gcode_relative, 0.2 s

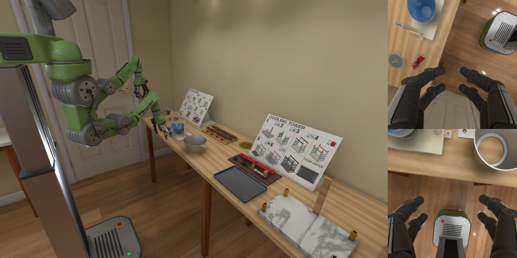R 521 75 129, 22 1 -97, 15 -99 3, 99, tips 19 -59 147, 18 56 147, -18 57 147, -18 -58 147. L 513 411 311, 7 -3 -100, -94 -34 -5, 25, tips 18 21 147, 18 -21 147, -18 -21 147, -18 21 147. Base. Camera 69 -981 668, 50 76 -41, 84 -55 1

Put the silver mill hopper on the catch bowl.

T1 G91 G1 X9.8 Y-3.5 Z1.0 A-0.7 B-1.6 C2.1 S84.3
T1 M100 (thumb) 0.0 3.3 0.1
T1 M100 (index) 0.0 -6.6 0.0
T1 M100 (middle) 0.0 -6.8 0.0
T1 M100 (ring) 0.0 5.6 0.0
T2 G91 G1 X0.0 Y0.0 Z0.0 A0.0 B0.0 C0.0 S25.4
